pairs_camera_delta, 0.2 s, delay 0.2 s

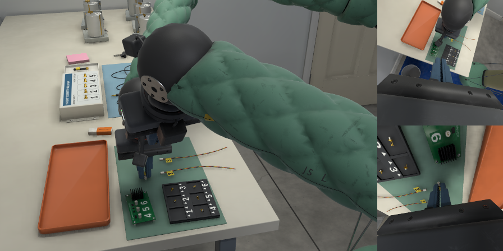R -98 103 922, -5 72 69, -97 13 -20, 5. L -51 15 636, -19 39 90, 93 -23 29, 2. Camera 571, 0 -86 -50

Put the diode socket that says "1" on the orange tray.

R: position x=-2 y=-50 z=-29 rotation rx=-5.9 ry=+0.5 rz=-0.8 grip=-5 | L: position x=-9 y=-14 z=+23 grip=-2
